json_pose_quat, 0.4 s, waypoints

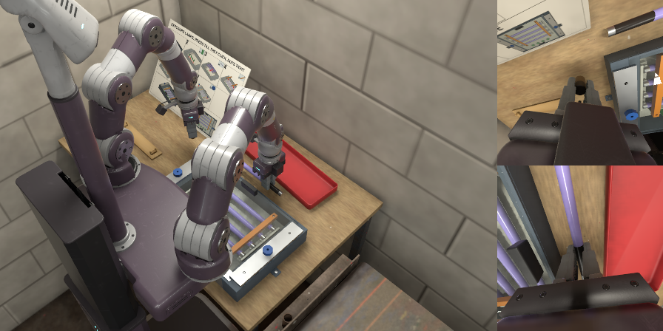R 442 -22 42, 0 1 -100, 100 1 0, 15. L 379 277 100, 1 0 -100, -48 -88 -1, 20. Base. Camera -268 -698 1241, 45 48 -75, 73 -68 -1
{"right": {"position": [0.442, -0.022, 0.042], "rotation": [0.002, -0.702, -0.712, -0.002], "gripper": 0.015}, "left": {"position": [0.379, 0.277, 0.100], "rotation": [0.002, -0.969, 0.249, -0.005], "gripper": 0.020}, "base": [0.000, 0.000, 0.000]}

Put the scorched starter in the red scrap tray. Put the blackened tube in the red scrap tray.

{"right": {"position": [0.507, -0.050, 0.065], "rotation": [0.002, -0.715, -0.700, -0.002], "gripper": 0.010}, "left": {"position": [0.461, 0.181, 0.124], "rotation": [-0.001, -0.994, 0.107, -0.002], "gripper": 0.010}}
